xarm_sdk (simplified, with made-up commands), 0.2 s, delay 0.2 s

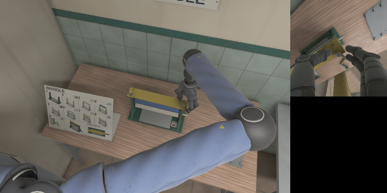R 765 -467 1035, -3 -1 -100, -56 -83 2, 42, tips 0 -33 176, 15 29 177, -15 34 178. Base. Camera 104 -502 2125, 49 20 -85, 34 -94 -2
arm.set_servo_cartesian([764.9, -466.8, 1034.8, 178.9, 1.1, -34.1])
arm.set_gripper_position(234)
arm.move_thumb(0.0, -33.0, 176.0)
arm.move_index(15.2, 29.3, 177.1)
arm.move_middle(-15.2, 33.5, 178.2)
base.move(0.0, 0.0, 0.0)

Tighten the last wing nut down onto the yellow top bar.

arm.set_servo_cartesian([744.1, -463.7, 1038.3, 180.2, 0.0, -34.3])
arm.set_gripper_position(218)
arm.move_thumb(0.0, -30.3, 175.6)
arm.move_index(15.2, 29.2, 177.8)
arm.move_middle(-15.2, 30.2, 177.7)
